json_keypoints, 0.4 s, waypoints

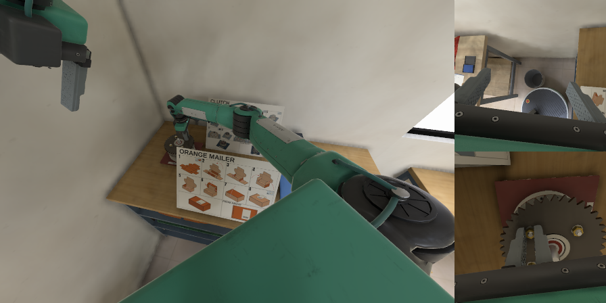R 787 -154 115, 0 -1 -100, -83 55 -1, 12. L 379 100 618, 10 59 -80, 64 -66 -40, 110. Base. Head -30 49. Camera 125 -39 715, 57 -33 -75, -50 -87 0
{"right": {"points": [787.0, -152.1, 235.2, 800.9, -162.5, 115.4, 774.1, -144.8, 115.1]}, "left": {"points": [367.4, 29.8, 715.1, 420.8, 57.5, 592.5, 337.4, 142.7, 644.4]}, "base": [0.0, 0.0, 0.000], "head": [-0.520, 0.851]}

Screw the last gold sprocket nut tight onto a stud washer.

{"right": {"points": [787.1, -151.8, 235.0, 807.1, -165.7, 115.1, 767.7, -140.0, 114.8]}, "left": {"points": [367.2, 30.2, 715.1, 420.5, 57.8, 592.6, 337.2, 143.0, 644.5]}, "head": [-0.518, 0.851]}
